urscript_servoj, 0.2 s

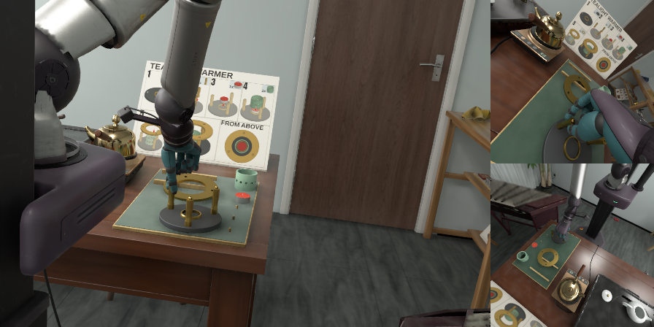R joints 36 51 28 113 12 -16 -44, 545 -52 858, 2 0 -100, 99 11 2, 0, tips 7 35 125, 22 53 125, 7 45 69, -9 42 62, -22 40 56. Torso joints 737. Camera -585 -377 1271, 95 14 -28, 18 -98 11
servoj([0.6288, 0.8973, 0.4917, 1.9725, 0.2180, -0.2781, -0.7681])
rq_move(255)
set_thumb([0.007, 0.035, 0.125])
set_index([0.022, 0.053, 0.125])
set_middle([0.007, 0.045, 0.069])
set_ring([-0.009, 0.042, 0.062])
set_little([-0.022, 0.040, 0.056])
set_torso([0.737])

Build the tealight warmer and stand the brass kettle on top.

servoj([0.6275, 0.8971, 0.4903, 1.9715, 0.2193, -0.2791, -0.7678])
set_thumb([0.018, 0.047, 0.121])
set_index([0.019, 0.044, 0.121])
set_middle([0.007, 0.045, 0.068])
set_little([-0.021, 0.040, 0.055])
